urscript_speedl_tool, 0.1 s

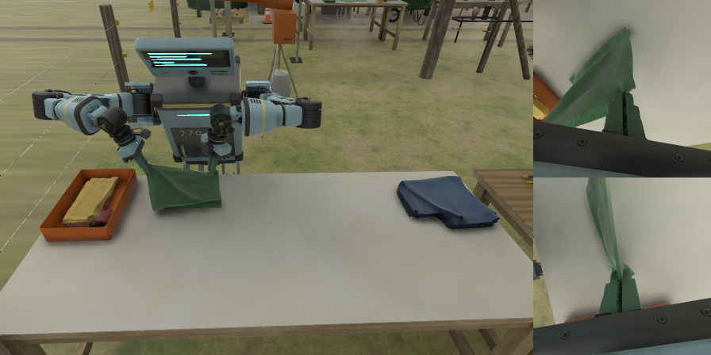R -425 689 1005, 35 94 1, 6 -1 -100, 3. L -192 691 1013, -22 98 -1, 71 15 -69, 2. Base. Camera 931, 1 58 81, 100 -1 0

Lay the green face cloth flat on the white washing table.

speedl(in_tool([-0.031, 0.099, 0.073, 0.00, 0.00, 0.00]), a=5) # right
rq_move(255) # right
speedl(in_tool([-0.054, 0.085, 0.082, 0.00, 0.00, 0.00]), a=5) # left
rq_move(250) # left
set_base([0.000, 0.000, 0.00])
